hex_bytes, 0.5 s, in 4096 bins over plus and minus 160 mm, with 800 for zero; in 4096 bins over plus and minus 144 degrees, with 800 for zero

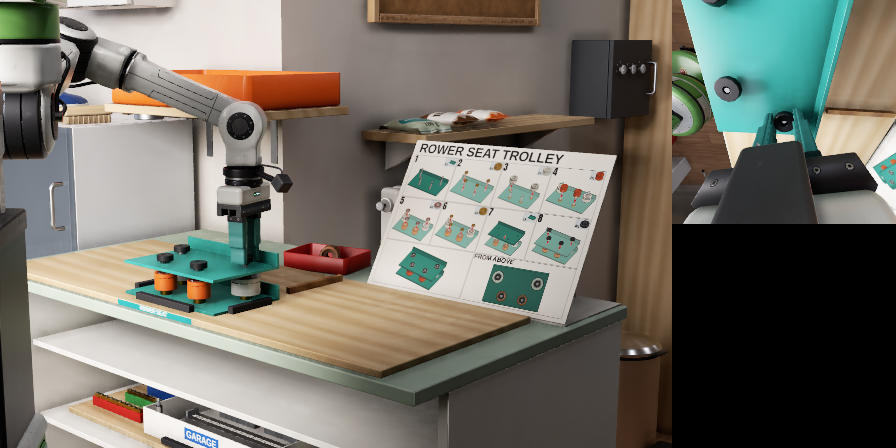R -156 355 1711, 0 100 0, 47 0 88, 27. Base. Camera 449, 0 17 98, 100 0 0

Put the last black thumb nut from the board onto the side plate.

8027FE804802803A8ED75800800800
